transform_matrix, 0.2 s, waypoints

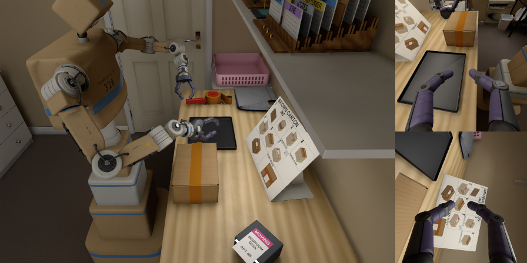R 547 -120 218, 73 57 -37, 29 23 93, 24, tips 0 -21 146, 0 20 147. L 403 203 203, 14 -81 -57, -99 -17 0, 30, tips 0 23 146, 0 -23 147. Base. Camera 493 -1025 872, -2 80 -60, 100 1 -2
right matrix: -0.612 0.293 0.734 0.547 0.791 0.229 0.568 -0.120 -0.002 0.928 -0.372 0.218; gripper: 0.024; thumb: 0.000 -0.021 0.146; index: 0.000 0.020 0.147
left matrix: 0.094 -0.986 0.140 0.403 -0.567 -0.168 -0.806 0.203 0.818 -0.003 -0.575 0.203; gripper: 0.030; thumb: 0.000 0.023 0.146; index: 0.000 -0.023 0.147
base: 0.000 0.000 0.000

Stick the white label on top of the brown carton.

right matrix: -0.612 0.293 0.734 0.547 0.791 0.229 0.568 -0.122 -0.001 0.928 -0.372 0.218
left matrix: 0.095 -0.986 0.140 0.404 -0.568 -0.169 -0.806 0.202 0.818 -0.003 -0.576 0.203; thumb: 0.000 0.024 0.146
base: 0.002 -0.055 0.000
